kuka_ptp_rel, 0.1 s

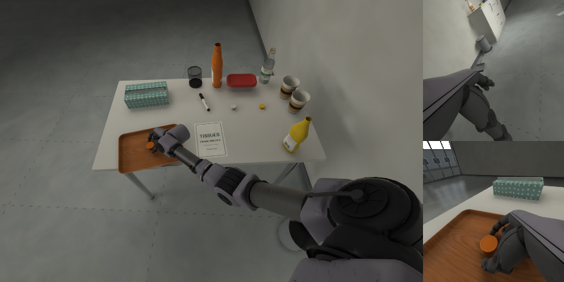R joints 33 2 50 14 -37 40, 704 -244 748, 28 56 -78, 83 -55 -9, 33, tips 15 14 124, 23 79 126, 5 43 74, -11 40 66, -27 37 59. L joints 1 36 79 -157 113 -17, 292 461 690, 8 5 -100, 98 -18 6, 96, tips 15 12 123, 26 -105 124, 5 -106 125, -16 -106 122, -40 -102 103. Torso joints 426. Base. Head -53 58. Camera 201 -55 1524, 32 -42 -85, -80 -60 0

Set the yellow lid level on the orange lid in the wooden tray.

R: PTP_REL {A1 -0.64, A2 0.24, A3 2.21, A4 -0.14, A5 -1.56, A6 0.43}
